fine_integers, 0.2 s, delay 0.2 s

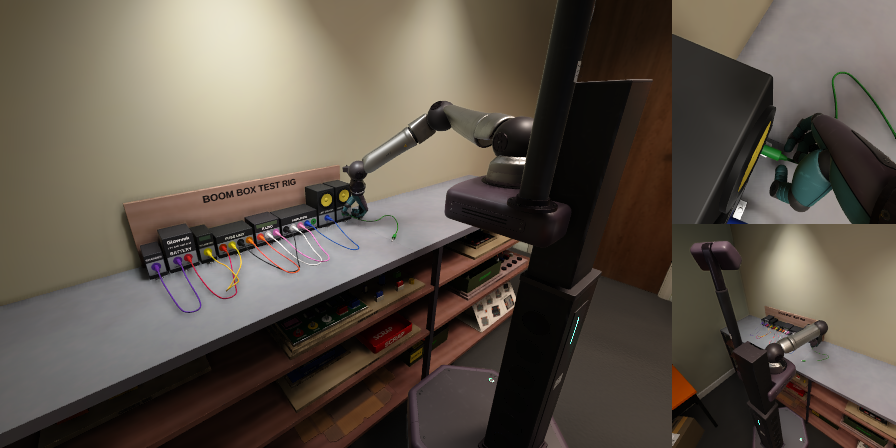R 681 69 31, 34 45 -83, 0 -88 -47, 10, tips 18 29 106, 18 65 107, 6 43 74, -10 40 66, -21 39 60. Base. Camera -317 828 515, 76 -53 -38, -58 -81 -3
68143,6899,3078,-26140,1119,-4580,955,1751,2936,10648,1754,6476,10747,604,4307,7383,-997,4046,6593,-2150,3921,5978,0,0,0

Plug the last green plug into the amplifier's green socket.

66776,5574,5794,-26316,-526,-4241,950,1691,2896,10609,1778,6444,10717,571,4342,7387,-999,4046,6599,-2126,3924,5989,9,5,-1
